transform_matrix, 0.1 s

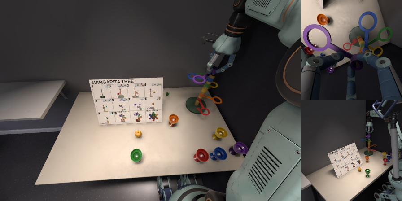R 470 -123 359, 0 0 -100, 50 -86 -1, 29, tips 0 -27 147, 18 10 147, -18 9 146. Base. Camera 56 205 666, 62 -4 -79, -6 -100 0
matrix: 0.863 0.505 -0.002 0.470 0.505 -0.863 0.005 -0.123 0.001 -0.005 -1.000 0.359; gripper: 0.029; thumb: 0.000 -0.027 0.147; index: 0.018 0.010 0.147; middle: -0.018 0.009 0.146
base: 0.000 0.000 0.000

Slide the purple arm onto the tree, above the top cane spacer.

matrix: 0.850 0.527 -0.001 0.494 0.527 -0.850 -0.003 -0.149 -0.003 0.001 -1.000 0.376; gripper: 0.014; index: 0.004 0.009 0.141; middle: -0.004 0.008 0.141
